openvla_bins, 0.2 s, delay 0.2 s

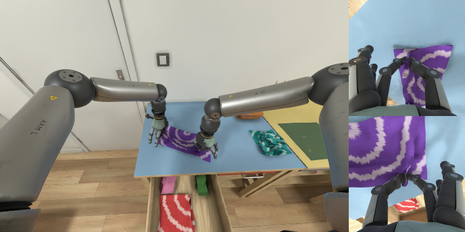R 155 181 650, 3 66 75, 93 25 -27, 0, tips 0 -13 145, 23 78 145, 0 5 147, -23 77 146. L -81 114 722, -1 75 66, 53 -56 64, 0, tips 0 9 145, 23 -78 145, 0 -5 148, -23 -78 145. Base. Camera 1411, 0 -73 -69

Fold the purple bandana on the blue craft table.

129 132 126 128 128 128 0 128 128 128 128 128 128 128 128 128 128 128 128 127 132 127 129 128 128 0 128 128 128 128 128 128 128 128 128 128 128 128 128 128 128
